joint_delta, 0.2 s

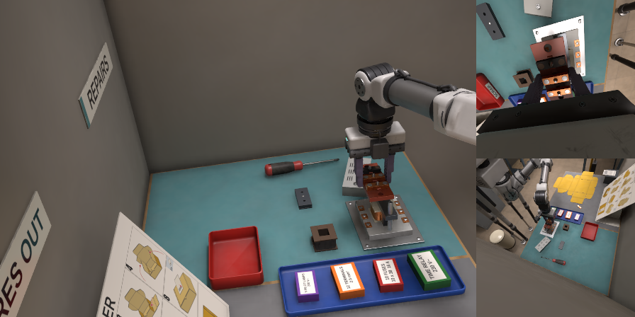R joints -56 112 83 130 -111 -81 -164, 587 -79 125, 1 0 -100, -100 0 -1, 49. Torso joints 625. Base. Camera 846 821 785, 2 -85 -53, -99 6 -13

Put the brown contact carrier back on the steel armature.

R486503488534492507479493 T499 B500500500
